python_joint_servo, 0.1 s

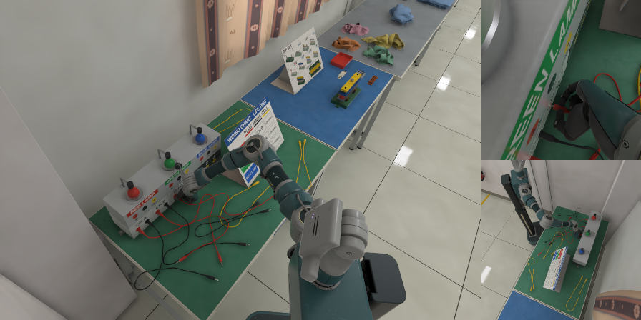R joints 84 68 -122 79 -108 45 -16, 547 -491 31, 63 21 -75, -46 -68 -58, 0, tips 18 36 106, 20 57 108, 7 45 63, -10 43 56, -22 41 51. Torso joints 748. Base. Camera 271 285 1249, 0 -65 -76, -100 -6 5
arm.servo_j([1.469, 1.178, -2.121, 1.378, -1.882, 0.785, -0.281])
arm.gripper.move(0.000)
arm.move_thumb(0.018, 0.036, 0.106)
arm.move_index(0.020, 0.057, 0.108)
arm.move_middle(0.007, 0.045, 0.063)
arm.move_ring(-0.010, 0.043, 0.056)
arm.move_little(-0.022, 0.041, 0.051)
torso.move(0.748)
base.move(0.000, 0.000, 0.000)

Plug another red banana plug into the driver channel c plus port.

arm.servo_j([1.466, 1.161, -2.112, 1.341, -1.855, 0.784, -0.312])
arm.move_thumb(0.022, 0.056, 0.094)
arm.move_index(0.023, 0.037, 0.093)
arm.move_middle(0.007, 0.044, 0.063)
arm.move_little(-0.021, 0.041, 0.052)
